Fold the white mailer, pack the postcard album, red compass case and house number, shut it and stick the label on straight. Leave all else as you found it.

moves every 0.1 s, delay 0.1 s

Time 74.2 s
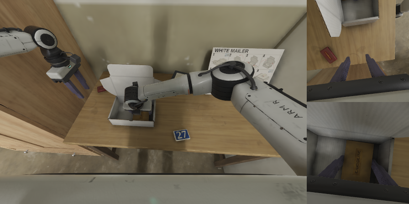C553 R482637334502595531600500494096e550545303 L407602344500600500495500400055e379522275 E500553

hold
hold
hold
R500477500 L500496507501493499540
R501453500500500500465 L500492515503485497540e504495504
R503444499500502501500 L501491518504481497540
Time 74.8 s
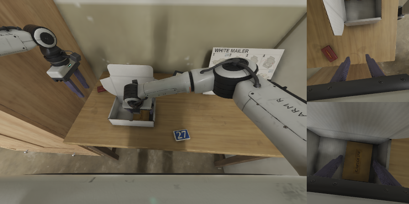C553 R482630334502595531600500494107e550543303 L407600346501600501502501400055e380522275 E500553

R507450496498504502500 L500491518504481498540
R515469491495509503500 L500491518504482497540
R523489487493514505500 L500491518504482497532
R526501485493517506500 L500491518504481498500
R526503484493517506500 L500491518504481498500
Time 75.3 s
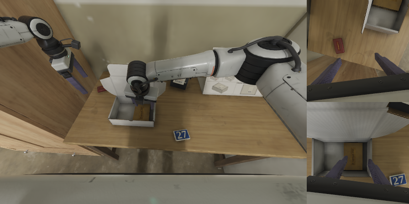C553 R490612329500597524597506478072e561532304 L407596356504599509537507407127e382521278 E500553

R526504484492517506500 L500492518504482497500
R526504484492517506500 L500494517504482497500
R525504485492516506500 L500496516504482498500e505496504
R525503484492516506500 L500499516504482498500e506496506
R526503485493517506500 L500504515504482497500
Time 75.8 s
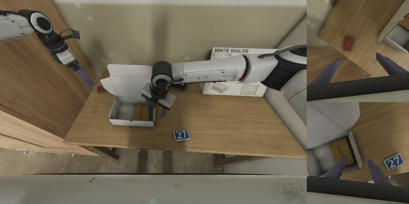C553 R503614320493599511584512448072e579535302 L407592365504598518567511427127e385520280 E500553

R525503485493517507500 L499509514504482497500
R525503484492516507500e535503484 L499512514504482498500
R525503485492516506500 L500513514504482498500
R525503486492517506500 L500515513504482497500
R525503485492517506500 L500515512504482497500
